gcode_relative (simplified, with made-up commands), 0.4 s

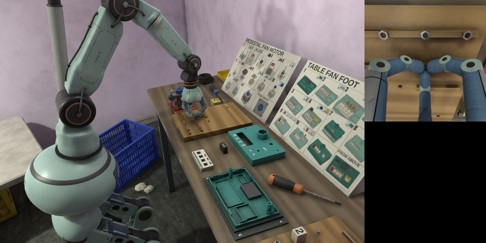R 410 91 31, -1 0 -100, 52 85 0, 7, tips 0 -11 133, 10 6 133, -10 6 133. Base. Camera 107 -934 633, 20 84 -50, 95 -29 -9

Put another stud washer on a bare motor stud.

G91 G1 X0.0 Y0.0 Z0.0 A0.0 B0.0 C0.0 S0.6
M100 (thumb) 0.0 2.2 -2.4
M100 (index) -3.4 -2.5 -3.4
M100 (middle) 4.0 -2.2 -3.1
